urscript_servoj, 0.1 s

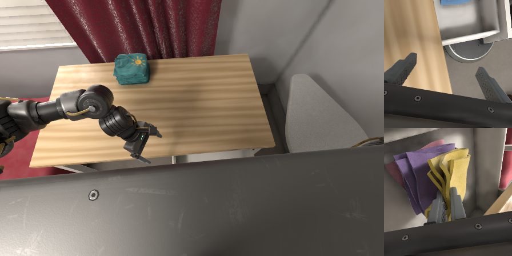R joints 23 51 -106 104 6 -12 -77, 202 -181 810, 13 64 -76, -1 77 64, 10. L joints 54 36 -86 118 -69 -20 47, 324 132 961, -15 -34 -93, -91 40 0, 105. Torso joints 944. Base. Camera 109 -6 1616, 40 -4 -91, -9 -100 0
servoj([0.4090, 0.8904, -1.8583, 1.8143, 0.1096, -0.2176, -1.3440]) # right
rq_move(233) # right
servoj([0.9373, 0.6351, -1.4994, 2.0633, -1.1972, -0.3504, 0.8278]) # left
rq_move(11) # left
set_torso([0.944])
set_base([0.000, 0.000, 0.0000])

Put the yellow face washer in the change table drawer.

servoj([0.4078, 0.8814, -1.8586, 1.7749, 0.0991, -0.1833, -1.3381]) # right
rq_move(244) # right
set_base([0.000, 0.000, 0.0001])
